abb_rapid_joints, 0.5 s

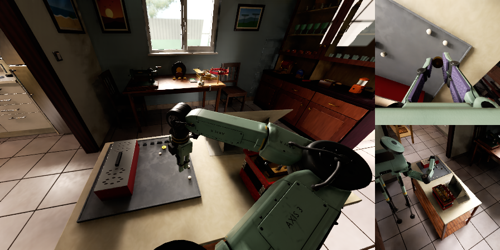R joints 71 104 -77 127 -71 91 118, 591 -30 117, 1 1 -100, -87 -50 -1, 22. Torso joints 616. Base. Camera 243 -11 572, 81 -11 -58, -13 -99 0
MoveAbsJ [71.4,104.5,-76.8,127.2,-70.6,90.9,117.8], vmax, fine, tool0;
g_MoveTo 22.4;
Set_torso [616.0];
Set_base [0.0,0.0,0.0];

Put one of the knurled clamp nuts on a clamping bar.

MoveAbsJ [89.5,102.8,-70.8,119.5,-69.1,99.7,53.9], vmax, fine, tool0;
g_MoveTo 15.9;
Set_base [0.0,-0.1,0.0];
